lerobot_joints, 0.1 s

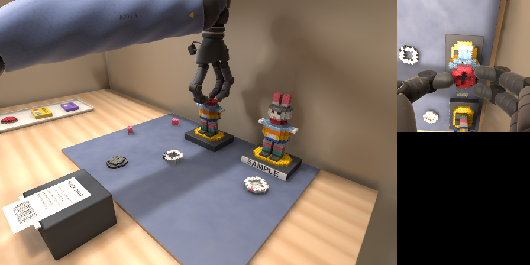R joints 35 -2 6 68 -23 -103 19, 937 -215 144, 1 1 -100, 100 1 1, 29, tips 0 -27 159, 15 25 160, -15 25 160. Torso joints 926. Base. Camera 417 -638 356, 67 60 -43, 68 -74 2
{"j1.pos": 35.1, "j2.pos": -2.4, "j3.pos": 5.9, "j4.pos": 68.0, "j5.pos": -23.2, "j6.pos": -103.2, "j7.pos": 18.8, "grip.pos": 19, "thumb_x.pos": 0.0, "thumb_y.pos": -26.7, "thumb_z.pos": 158.5, "index_x.pos": 15.2, "index_y.pos": 25.2, "index_z.pos": 160.3, "middle_x.pos": -15.2, "middle_y.pos": 25.1, "middle_z.pos": 160.3, "t1.pos": 925.9, "forward.pos": 0.0, "left.pos": 0.0, "turn_left.pos": 0.0}

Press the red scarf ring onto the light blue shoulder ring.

{"j1.pos": 34.8, "j2.pos": -2.3, "j3.pos": 5.7, "j4.pos": 67.4, "j5.pos": -23.1, "j6.pos": -102.4, "j7.pos": 18.8, "grip.pos": 9, "thumb_x.pos": 0.0, "thumb_y.pos": -19.1, "thumb_z.pos": 155.4, "index_x.pos": 15.2, "index_y.pos": 19.0, "index_z.pos": 158.1, "middle_x.pos": -15.2, "middle_y.pos": 19.0, "middle_z.pos": 158.2, "t1.pos": 925.5, "forward.pos": 0.0, "left.pos": 0.0, "turn_left.pos": 0.0}
